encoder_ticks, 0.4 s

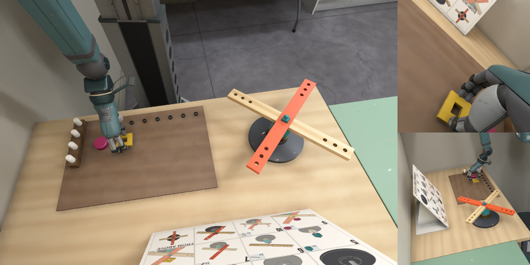R joints -11 69 121 -46 0, 470 92 26, -1 0 -100, 98 18 -1, 36, tips 14 24 124, 24 74 125, 6 76 124. Torso joints 820. Base. Camera 774 392 605, -51 -9 -86, -9 99 -5
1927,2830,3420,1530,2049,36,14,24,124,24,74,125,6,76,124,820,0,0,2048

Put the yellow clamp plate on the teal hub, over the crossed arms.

1857,2787,3433,1566,2049,21,17,48,117,23,59,122,6,65,121,820,0,0,2048
